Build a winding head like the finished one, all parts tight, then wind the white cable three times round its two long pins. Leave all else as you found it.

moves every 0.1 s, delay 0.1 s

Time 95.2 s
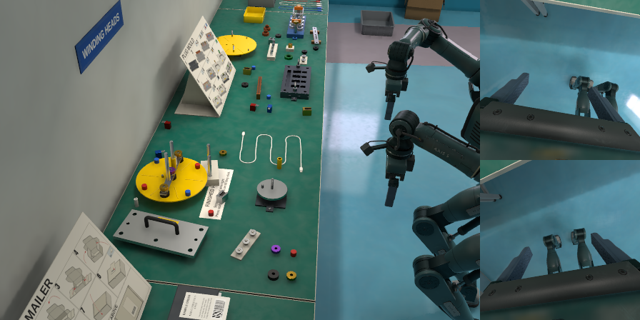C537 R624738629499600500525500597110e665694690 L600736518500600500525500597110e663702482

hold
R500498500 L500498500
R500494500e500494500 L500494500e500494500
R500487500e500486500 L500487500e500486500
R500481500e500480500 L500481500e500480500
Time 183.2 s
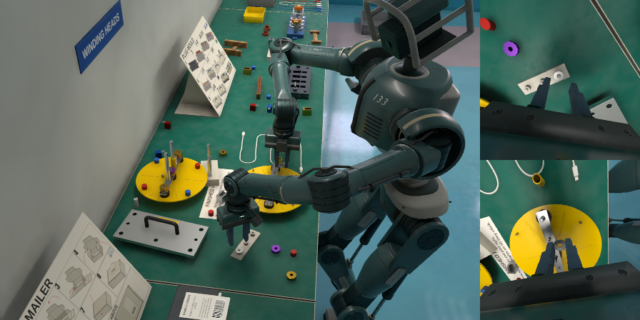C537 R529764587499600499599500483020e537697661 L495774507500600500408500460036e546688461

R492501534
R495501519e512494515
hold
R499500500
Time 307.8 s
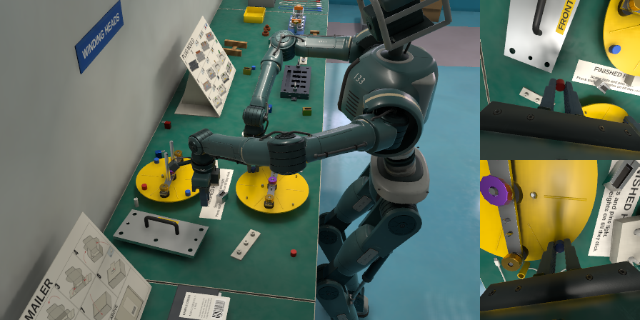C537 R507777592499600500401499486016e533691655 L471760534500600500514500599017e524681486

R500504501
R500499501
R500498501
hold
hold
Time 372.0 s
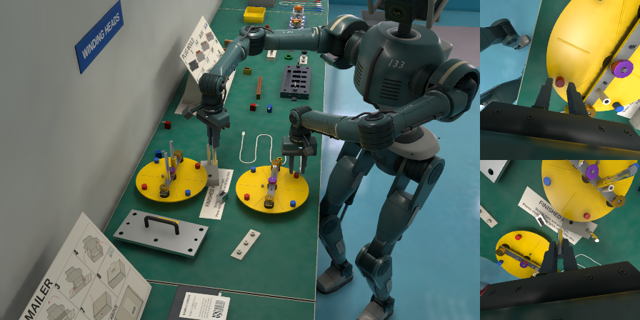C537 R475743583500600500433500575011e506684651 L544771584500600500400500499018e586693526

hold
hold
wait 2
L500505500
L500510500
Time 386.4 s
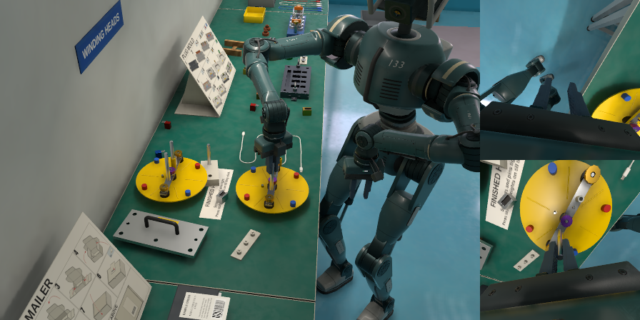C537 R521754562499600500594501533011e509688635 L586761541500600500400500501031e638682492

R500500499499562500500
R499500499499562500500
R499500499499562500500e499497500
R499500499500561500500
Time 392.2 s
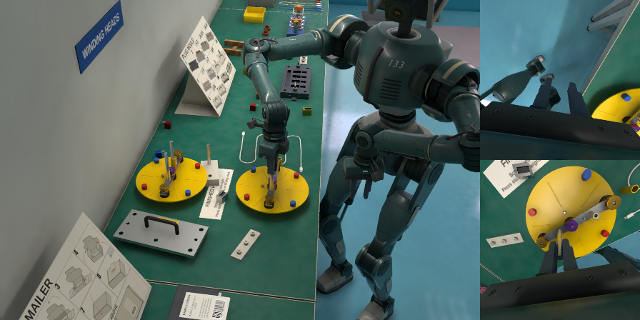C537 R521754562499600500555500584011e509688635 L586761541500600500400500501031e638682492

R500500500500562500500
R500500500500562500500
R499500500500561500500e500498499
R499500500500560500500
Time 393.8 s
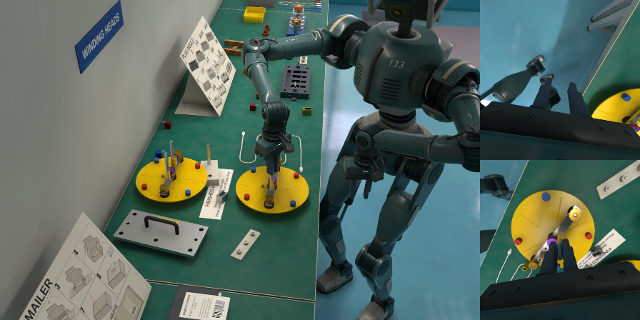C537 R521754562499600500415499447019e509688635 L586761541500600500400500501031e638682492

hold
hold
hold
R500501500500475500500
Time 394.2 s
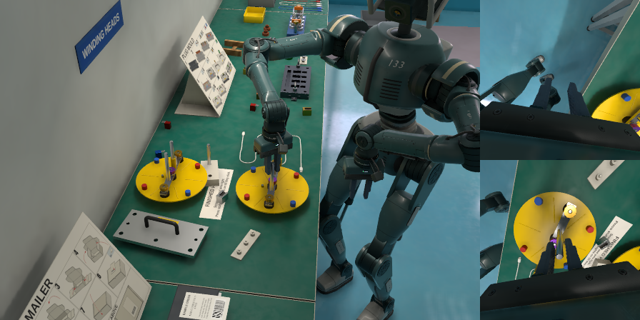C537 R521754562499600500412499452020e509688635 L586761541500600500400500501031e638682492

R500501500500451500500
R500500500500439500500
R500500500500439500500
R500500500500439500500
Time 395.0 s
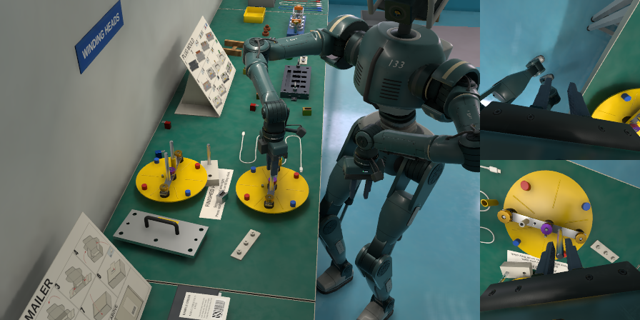C537 R521754562500600500555500416020e509688635 L586761541500600500400500501031e638682492

R500500500499439500500
R500500500499438500500
R500501500500439500500
R500500500500439501500e500497499
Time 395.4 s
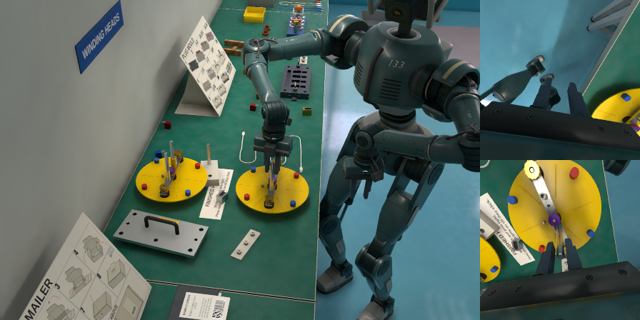C537 R521754562500600500599500489020e509689635 L586761541500600500400500501031e638682492

R500500500500438500500
R500500500500439500500
R500501500500440500500
R500500500500439500500
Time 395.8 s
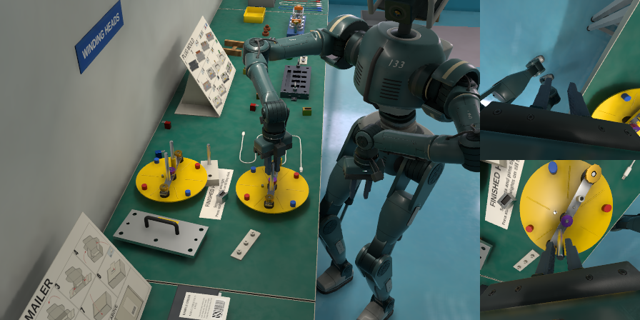C537 R521754562499600500579501561020e509688635 L586761541500600500400500501031e638682492

R500500500500438500500
R500500500500438500500
R500500500500439500500e500497499
R500500500500439500500
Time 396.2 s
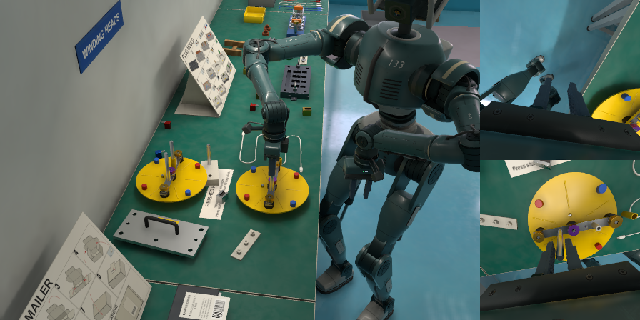C537 R521754562499600500503500600020e509689635 L586761541500600500400500501031e638682492

R500500500500439500500
R500500500500439500500
R500500500500443500480
R500500500500464500500
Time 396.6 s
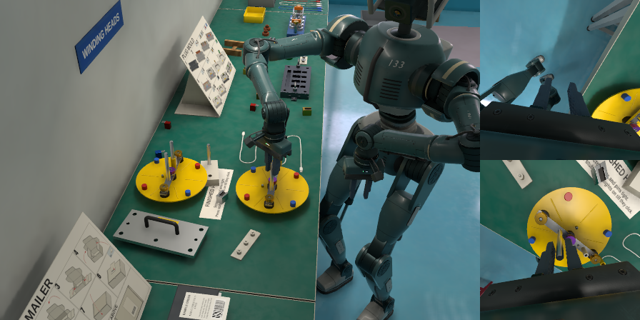C537 R521754562500600500419500559015e509688635 L586761541500600500400500501031e638682492

R500500500500486500500
hold
R500500500500504500500
R500500500500525500500
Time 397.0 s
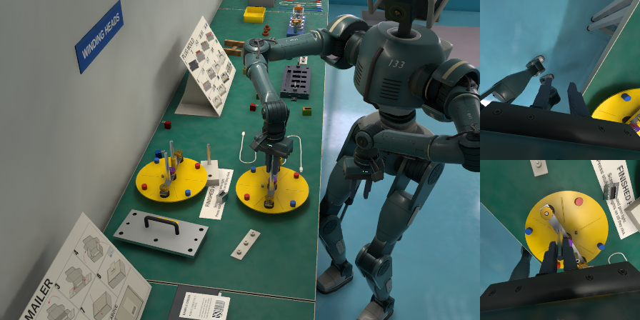C537 R521754562500600500413500550011e509688635 L586761541500600500400500501031e638682492

R500500500500547500500
R500500500500558500500
R500500500500560500500e500497499
R500500500500562500500
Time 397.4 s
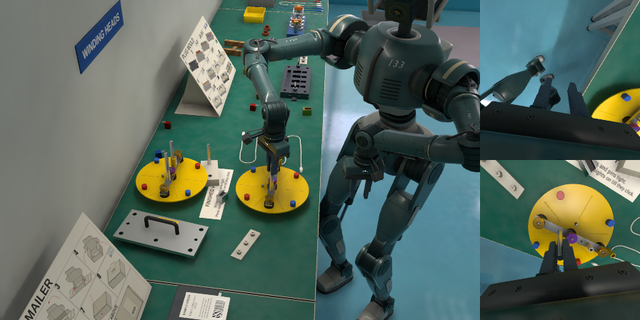C537 R521754562499600500471500596011e509688635 L586761541500600500400500501031e638682492

R500500500500561500500
R500500500500560500500
R500500500500561500500
R500500500500561500500
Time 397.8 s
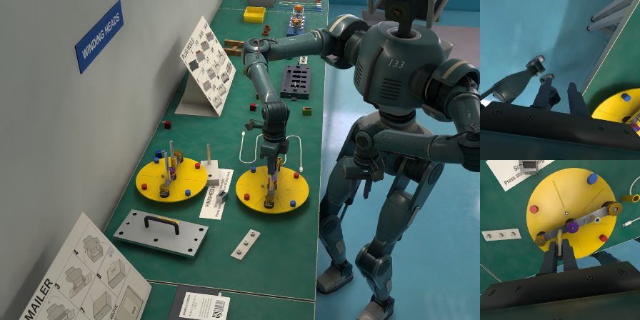C537 R521754562499600500555500584011e509688635 L586761541500600500400500501031e638682492

R500500500500562500500
R500500499500561500500
R500500499500561500500
R500500499500561500500e500497499
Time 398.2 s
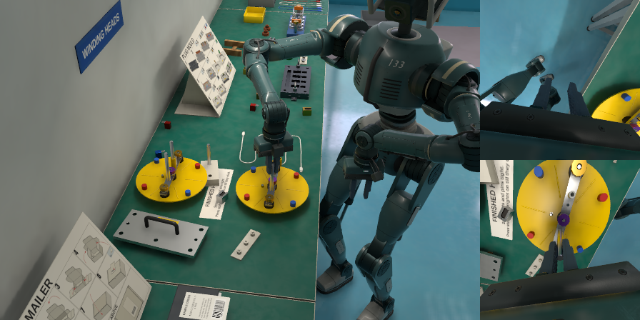C537 R521754562499600500599501511011e509689635 L586761541500600500400500501031e638682492

R499500499500562500500
R499500499500562500500
R499500499500561500500
R499500499500562500500
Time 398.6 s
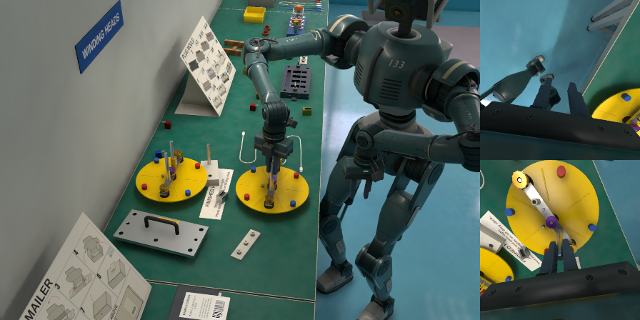C537 R521755562499600500572501431011e509688635 L586761541500600500400500501031e638682492

R499500499500562500500
R499500499500561500500
R499500500500561500500
R499499500500561500500
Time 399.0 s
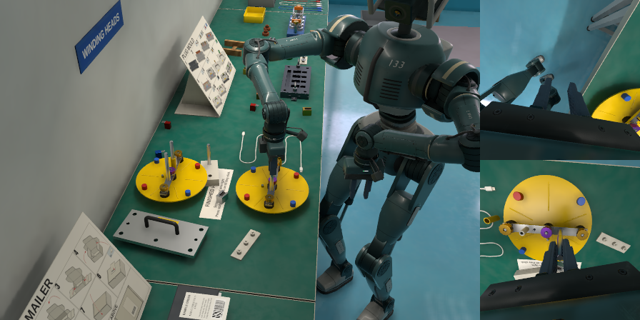C537 R521755562499600500493500400011e509688635 L586761541500600500400500501031e638682492

R499499500500562500500
R499499500500561500500
R499499500500557500510e500497499
R499499500500537500509
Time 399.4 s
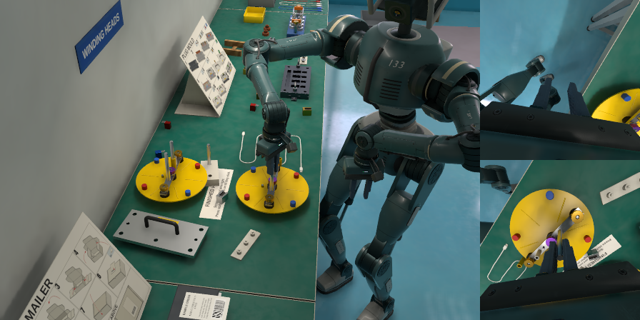C537 R521755562499600500420499440014e509688635 L586761541500600500400500501031e638682492

R500500500500515500500
hold
hold
R500500500
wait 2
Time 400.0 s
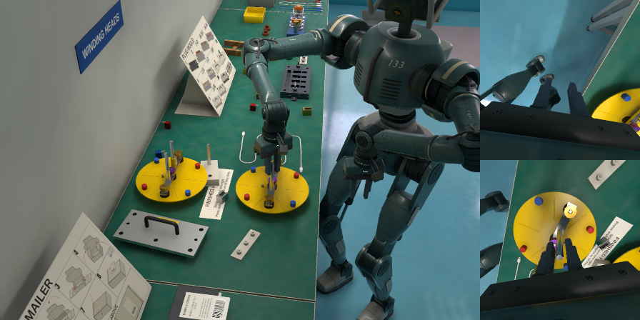C537 R521754562499600500412499452020e509688635 L586761541500600500400500501031e638682492

R500500500500476500500
R500500500500453500500
R500500500500441500500
R500500500500440500500
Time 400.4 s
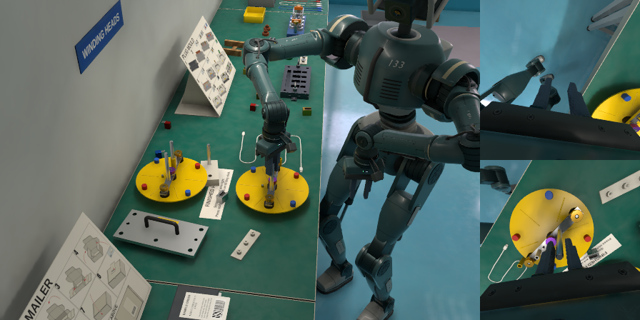C537 R521754562499600500450500414020e509688635 L586761541500600500400500501031e638682492

R500500500500441500500
R500500500500440500500
R500500500500440500500e500497499
R500500500500440500500
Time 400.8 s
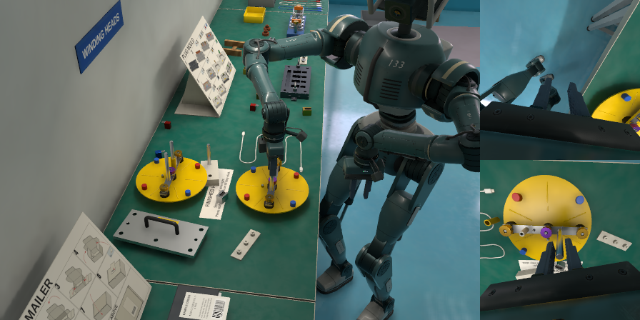C537 R521755562499600500532500405020e509688635 L586761541500600500400500501031e638682492

R500500500499440500500
R500500500499440500500
R500500500500440500500
R500500500500441500500
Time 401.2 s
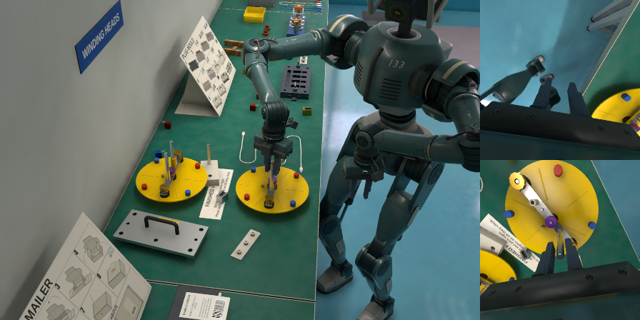C537 R521754562499600500593500462020e509688635 L586761541500600500400500501031e638682492

R500501500500440500500
R500500500500441500500e500497499
R500500500500440500500
R500500500500440500500
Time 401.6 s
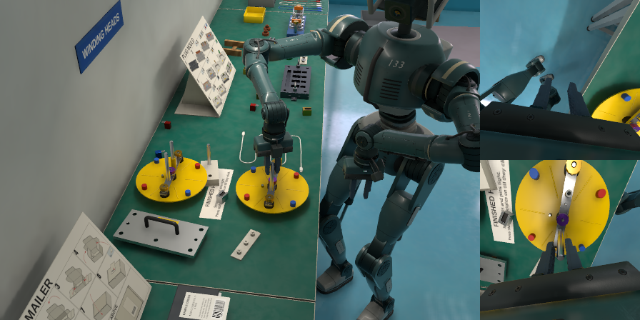C537 R521754562500600500589500545020e509688635 L586761541500600500400500501031e638682492

R500501500500440500500
R500500500500440500500
R500500500500440500500
R500500500500441500500
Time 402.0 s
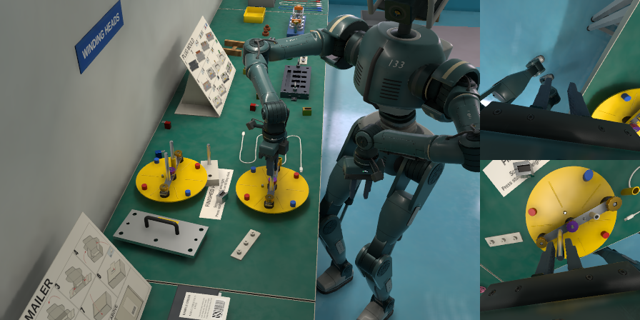C537 R521755562500600500534500594020e509688635 L586761541500600500400500501031e638682492

R500500500500441500500e500497499
R500500500500440500500
R500500500499441500500
R500500500500440500500
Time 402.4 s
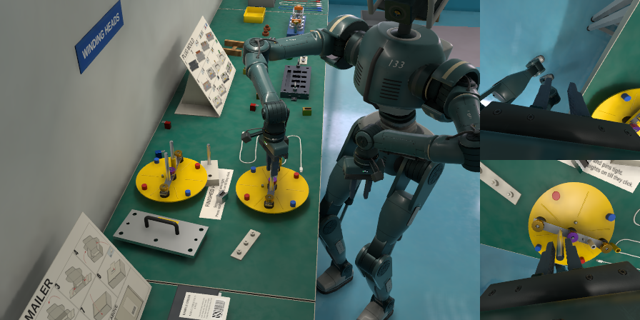C537 R521755562499600500442500581020e509688635 L586761541500600500400500501031e638682492

R500500500500441500500
R500500500500444500480
R500500500500465500500
R500500500500486500500
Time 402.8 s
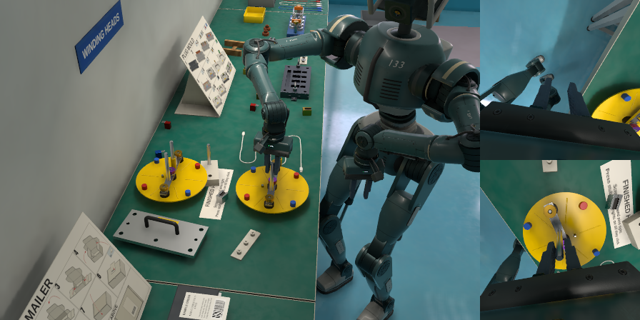C537 R521755562500600500403500522011e509689635 L586761541500600500400500501031e638682492

hold
R499500500500504500500
R499500500500525500500
R499500500500547500500
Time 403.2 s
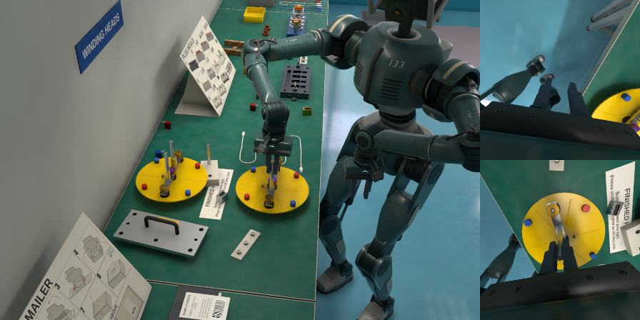C537 R521755562500600500406500533011e509689635 L586761541500600500400500501031e638682492

R499500500500559500500e500497499
R500500500500562500500
R500500500500561500500
R500500500500561500500
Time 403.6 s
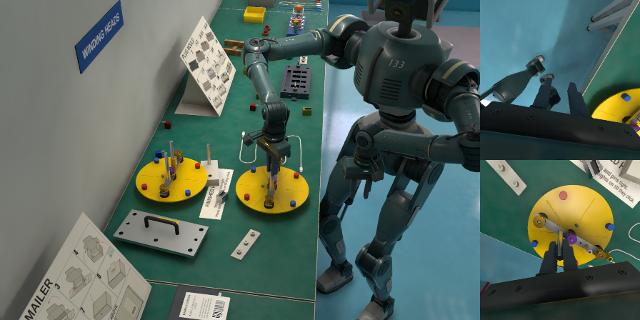C537 R521755562499600500453500588011e509688635 L586761541500600500400500501031e638682492

R500500500500561500500
R500500500500561500500
R500500500500562500500
R500500500500562500500
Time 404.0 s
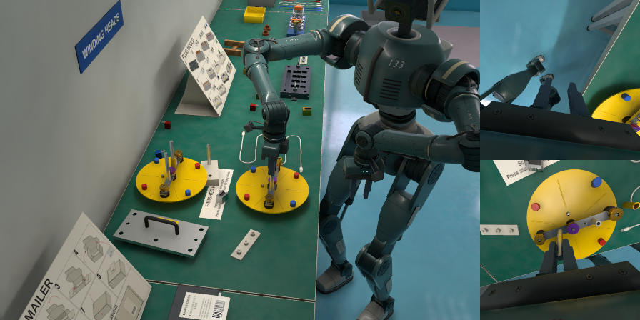C537 R521755562499600500548500588011e509689635 L586761541500600500400500501031e638682492

R500500500500561500500
R500500500500561500500e500497499
R500500500500561500500
R500500499500562500500
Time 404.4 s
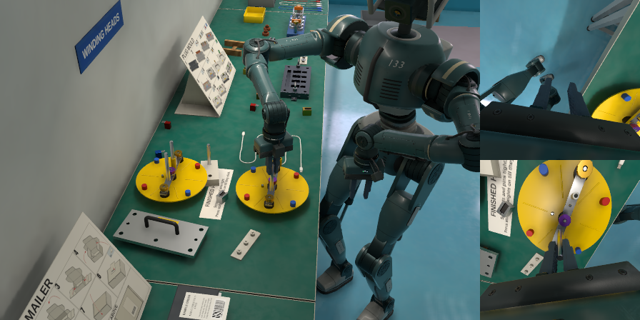C537 R521755562499600500598501519011e509688635 L586761541500600500400500501031e638682492

R499500499499561500500
R499500500499560500500
R499500499500561500500
R499500499500562500500
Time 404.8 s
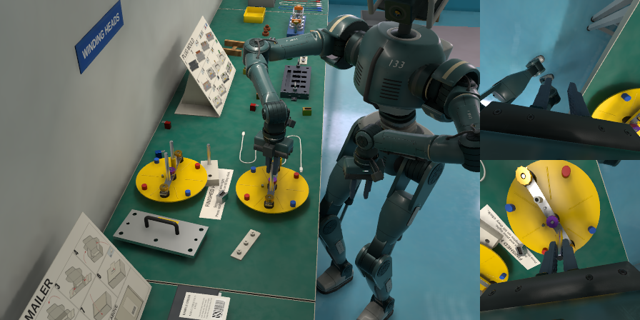C537 R521755562499600500578501437011e509688635 L586761541500600500400500501031e638682492

R499500500499562500500
R499500500500561500500
R499499499500562500500
R499499500500561500500e500497499
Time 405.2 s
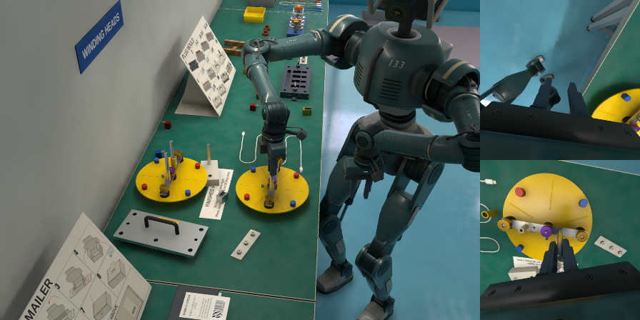C537 R521755562500600500511500401011e509689635 L586761541500600500400500501031e638682492

R499499500500561500500
R500499500500558500500
R501499499500537500500
R501499499500516500500
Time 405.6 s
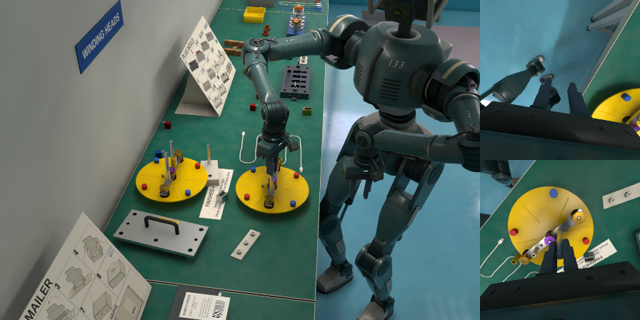C537 R521755562499600500433500426011e509688635 L586761541500600500400500501031e638682492

hold
hold
R500500499500500500510
R500500499500500500509
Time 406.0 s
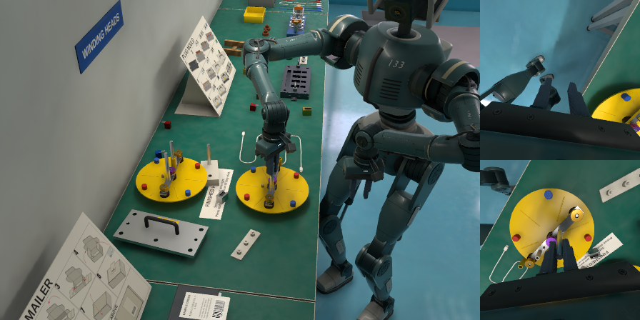C537 R521755562499600500431500428013e509688635 L586761541500600500400500501031e638682492

hold
hold
R500497500
R500482500
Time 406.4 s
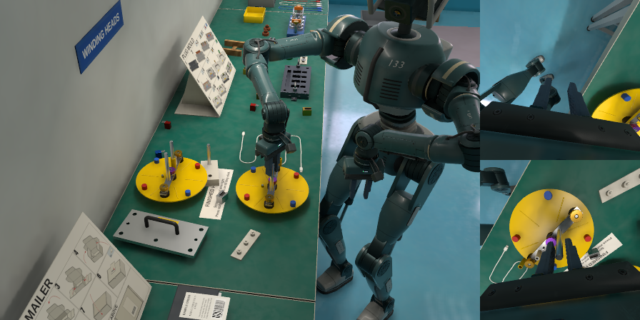C537 R521754562499600500431500428020e509688634 L586761541500600500400500501031e638682492

R499466501500499500505
R492458508500492500500
R483460516500483500500
R471473525500473500500
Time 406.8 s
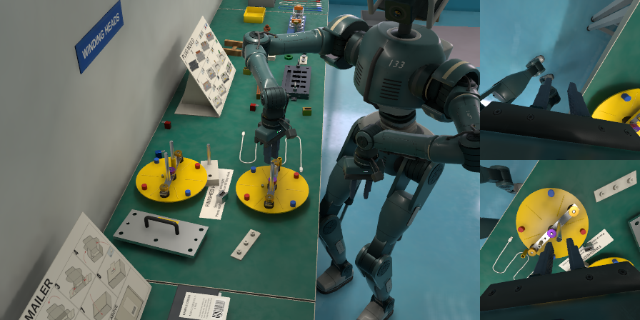C537 R519741564499600500436499423025e509683636 L586761541500600500400500501031e638682492

R462489532500465500500
R458499536500462500500
R456500537500460500500
R458500536500460500500
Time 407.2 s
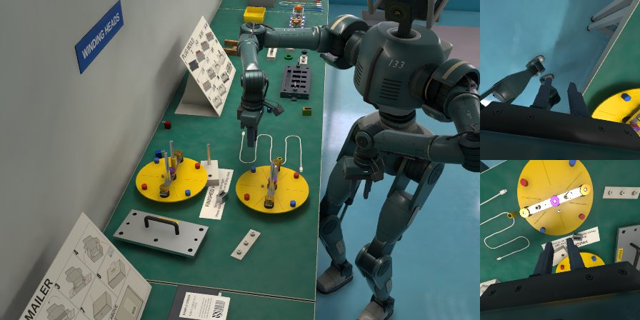C537 R501736579499600499487499401025e506681654 L586761541500600500400500501031e638682492

R457500536500460500500
R457501536500460500500e500501527
R457501536500460500500e501500524
R457503536500460501500e502500523
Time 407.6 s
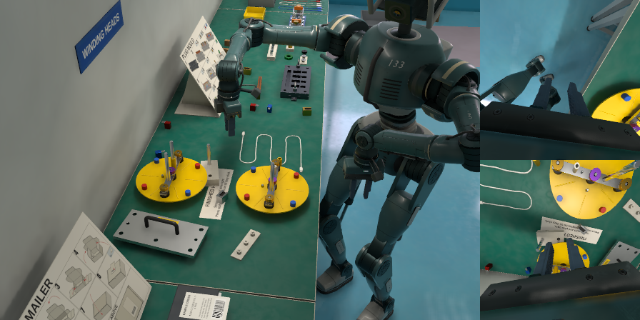C537 R483736594500600500543500410025e505682666 L586761541500600500400500501031e638682492

R459509535500462501500
R466523528500469500500
R477536519500478500500
R488539509500487501500
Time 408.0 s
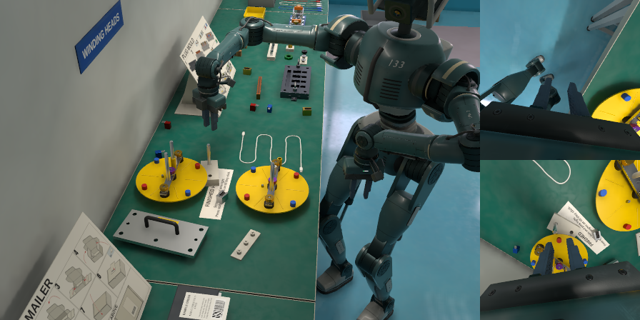C537 R469745606501600500578500437025e506686671 L586761541500600500400500501031e638682492

R496534503
R500521500
hold
hold
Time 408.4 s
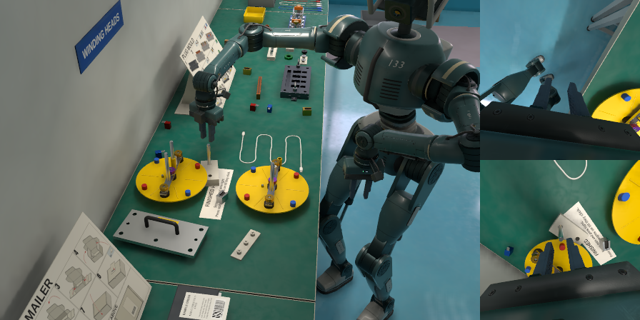C537 R468755607500600500581500441025e506690671 L586761541500600500400500501031e638682492

hold
R500500500
R500503500 L497500501
R501515500 L485499505e482496504
R502529499 L471499511
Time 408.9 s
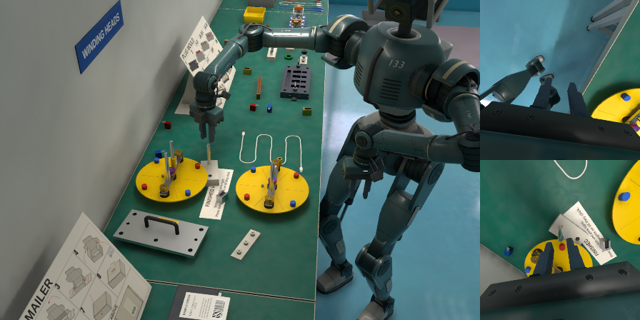C537 R468755607499600500581501441025e506690671 L585761541500600500400500501031e638682492

R501534499 L460499515
R500530500 L455499517
R500517500 L453498518
R500507500500500500475 L452497519
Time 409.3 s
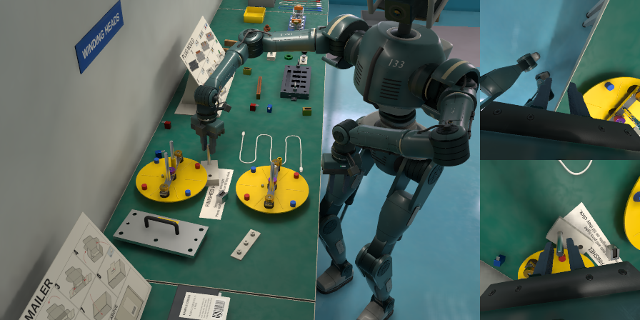C537 R469768607500600501581500441025e506695669 L566761549500600500400500501031e617682499

L453498518
L454498517
R500499500 L459498516e468501524
L466499513
